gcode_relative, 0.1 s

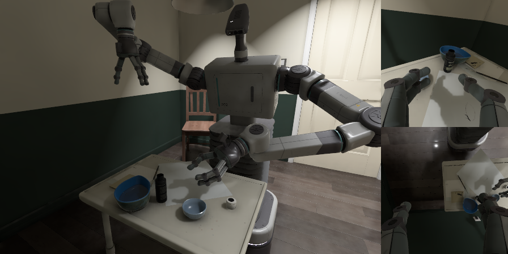R 582 -304 353, 0 0 -100, 0 100 0, 126, tips 0 -75 146, 12 74 147, -12 74 147. L 655 27 84, 70 -60 -38, -63 -78 8, 54, tips 0 36 146, 12 -35 147, -12 -35 147. Camera 1128 276 380, -84 -48 -27, -49 87 -1

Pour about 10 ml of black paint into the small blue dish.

T2 G91 G1 X1.8 Y-7.9 Z-2.5 A0.3 B-1.8 C0.0 S53.7
